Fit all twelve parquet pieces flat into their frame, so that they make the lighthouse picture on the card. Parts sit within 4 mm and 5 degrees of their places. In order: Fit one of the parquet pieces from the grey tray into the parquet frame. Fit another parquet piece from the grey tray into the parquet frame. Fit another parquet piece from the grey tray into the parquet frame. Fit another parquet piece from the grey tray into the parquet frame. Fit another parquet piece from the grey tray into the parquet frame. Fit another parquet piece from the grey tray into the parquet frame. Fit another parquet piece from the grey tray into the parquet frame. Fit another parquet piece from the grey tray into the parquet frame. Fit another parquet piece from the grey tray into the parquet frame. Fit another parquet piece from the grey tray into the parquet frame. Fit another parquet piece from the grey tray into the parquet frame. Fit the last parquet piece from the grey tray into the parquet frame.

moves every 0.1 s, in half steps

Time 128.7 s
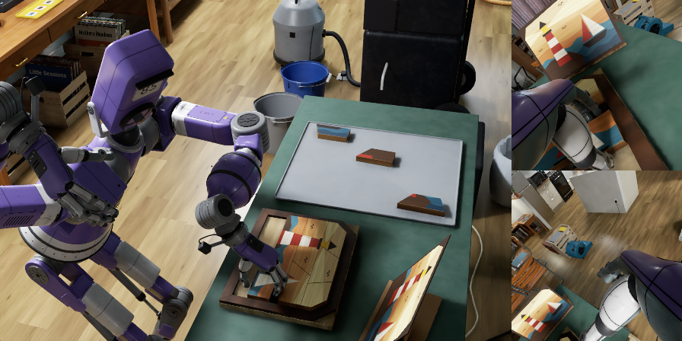C536 R429662466575557532513535407097t515488623i521606624m504606625r487607622e348688485 L490777514501600500405501530059t515491625i524416625m506418625r490457556e486724595

L498496501496500491500e500514500
L496494501494500479500m500496500e500524500
L496494501491500471500m500499500r500501502e499528498
L496494500490500470500m500501500r500501505e499528498
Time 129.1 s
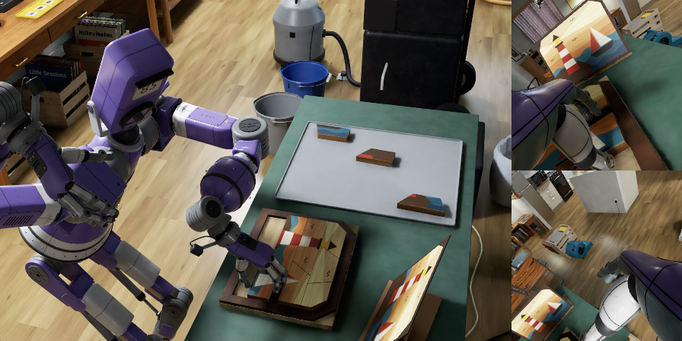C536 R429662466575557532513535407097t515488623i521606624m504606625r487607622e348688484 L490776514517598494406518530061t515491625i524416625m506414625r490458557e486727595

L507494497494500479500t500499500m500502500r500501505
L519500494r500501506e498518501
L525500492r500501505
L521502494
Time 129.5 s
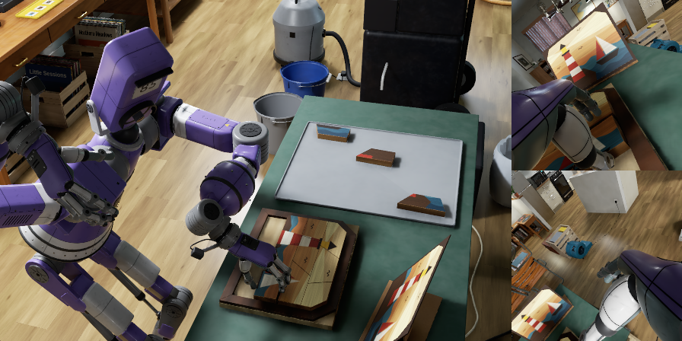C536 R429662466575557532513535407097t515488623i521606624m504606625r487607622e348688484 L494776512523597493408524529059t515491625i524416625m506416625r490459564e486731595

L513502495
hold
L502498499t501499500
hold
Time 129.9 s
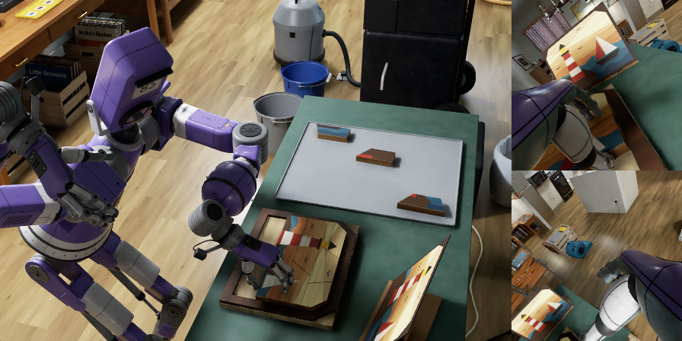C536 R429662466575557532513535407097t515488623i521606624m504606625r487607622e348688484 L495776512523597493408524529060t515491624i524416625m506416625r490459565e486731595

hold
hold
L498492501t501498500
L496484501t501502500i500496500m500497500
L494470502
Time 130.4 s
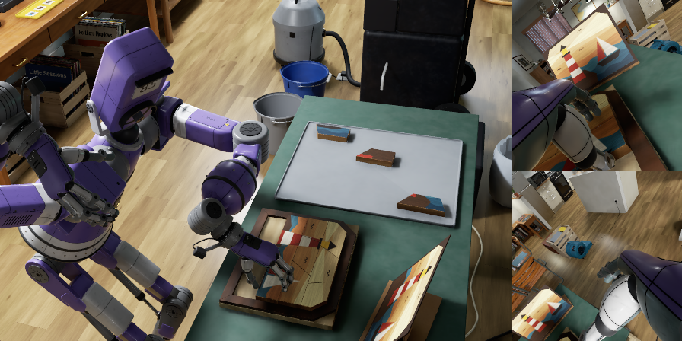C536 R429662466575557532513535407097t515488623i521606624m504606625r487607622e348688484 L495774512523597493408525529061t515491624i524415626m506415625r490459565e486730595

L496464501497500499500t500503500r500500501
L516470498489492494500
L542480496480484489500m500499500
L556490505475480486500e509504516
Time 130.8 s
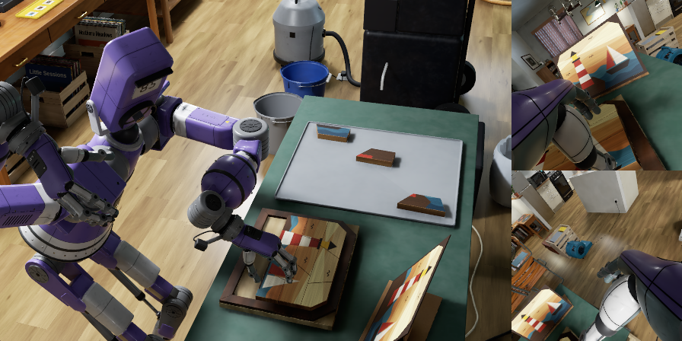C536 R429662466575557532513535407097t515488623i521606624m504606625r487607622e348688484 L498768512528595487407530522066t516494625i524413626m506413625r490459566e486729595

L561492518472478485500e514508529
L563492533472476483500e516510534
L563494544472476483500e517516543
L565496554472476483500e518518549
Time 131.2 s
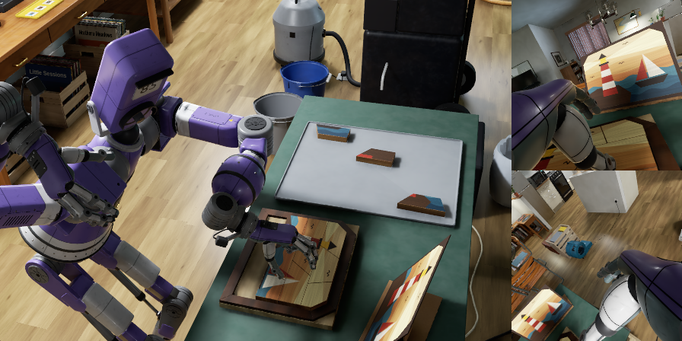C536 R429662466575557532513535407097t515488623i521606624m504606625r487607622e348688484 L512766517542587474410543499066t515494625i524413626m506413625r490459566e490731603

L567498564474474484500e517516553
L569500576475474486500e516514556
L570500584478472487500e515516563
L569500586480474489500e511512560
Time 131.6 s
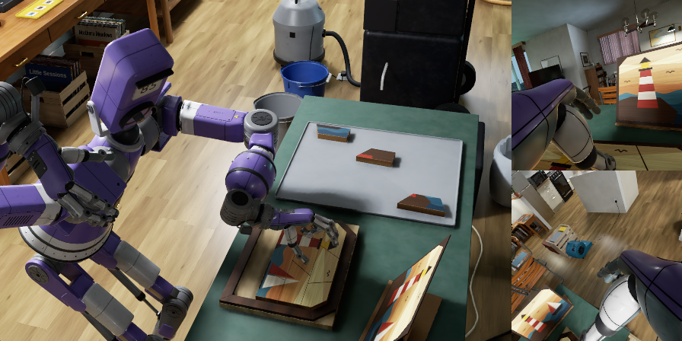C536 R429662466575557532513535407097t515488623i521606624m504606625r487607622e348688484 L527765532556577468417549474066t515494625i524413625m506413625r490459566e493734615

L570502593484472492500
L566500594487474494500
L562500594490474497500e504506563
L560502596493474499500e502500558
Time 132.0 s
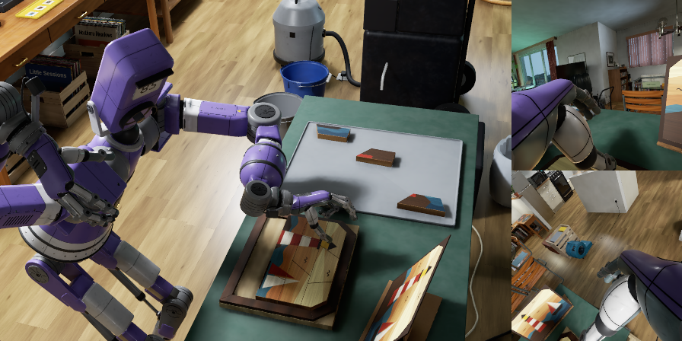C536 R429662466575557532513535407097t515488623i521606624m504606625r487607622e348688484 L541765552565571472426549454066t515494625i524413626m506413625r490459566e494736628

L559502599494474502500e500498558
L555502599497474508500e497498557
L554502601497474510500e495494558
L549502601499474513500e494492554
